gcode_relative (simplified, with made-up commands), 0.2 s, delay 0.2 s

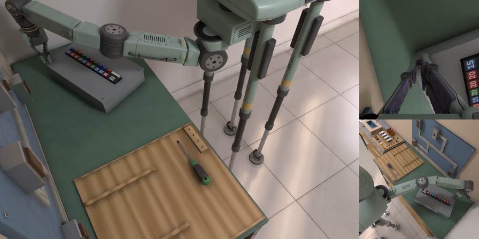R 762 -428 95, 0 0 -100, -100 4 0, 7. Base. Camera 792 680 923, -32 -51 -80, -84 54 -1

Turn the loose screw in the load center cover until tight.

G91 G1 X-2.1 Y1.6 Z-0.1 A0.0 B0.0 C-23.5 S0.5
